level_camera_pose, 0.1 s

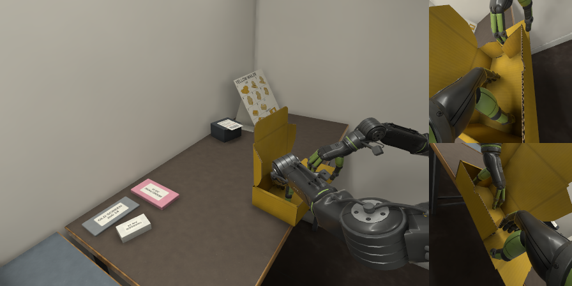R 371 552 770, -17 99 1, -98 -17 7, 55, tips 15 11 125, 21 81 125, 4 82 125, -12 82 121, -28 85 109. L 220 581 686, 1 100 2, -24 3 -97, 96, tips 16 10 123, 21 -105 125, 4 -106 125, -12 -107 121, -28 -104 102. Base. Camera 1396, -2 46 89, 100 4 0
R593638443483599501402483507055t500500500i500500500m500500500r500500500l500500500 L555645421501600502476503403096t500500500i500500500m500500500r500500500l500500500 B500500500

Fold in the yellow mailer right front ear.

R591638440483599498402483491055i500502500m500499500r500501501 L555648420501600499476499403085t500498501i500499500m501509502l500501500
